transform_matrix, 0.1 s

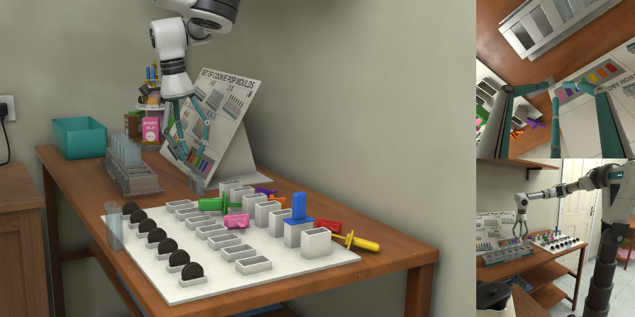R 500 -446 89, 6 -15 -99, 82 -56 13, 33, tips 0 -23 200, 20 12 200, -20 12 199. Base. Camera -843 -680 419, 97 8 -25, 8 -100 0
matrix: 0.572 0.818 0.058 0.500 0.815 -0.560 -0.146 -0.446 -0.087 0.130 -0.988 0.089; gripper: 0.033; thumb: 0.000 -0.023 0.200; index: 0.020 0.012 0.200; middle: -0.020 0.012 0.199
base: 0.000 0.000 0.000

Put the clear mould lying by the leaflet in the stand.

matrix: 0.594 0.802 0.062 0.498 0.799 -0.581 -0.154 -0.453 -0.087 0.141 -0.986 0.064; middle: -0.019 0.011 0.200
base: 0.000 0.000 -0.001
